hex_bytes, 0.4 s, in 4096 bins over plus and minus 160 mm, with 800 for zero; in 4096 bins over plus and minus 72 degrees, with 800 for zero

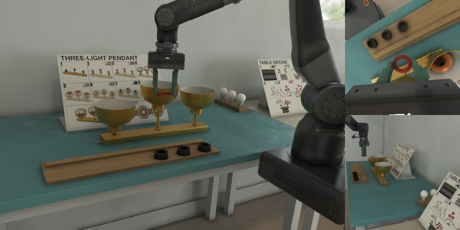R -14 218 981, 0 100 0, -99 0 -11, 46. Base. Camera 416, 2 29 96, 100 -6 0

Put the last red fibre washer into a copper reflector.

47D47C6D87FE7FE8E59AD800800800
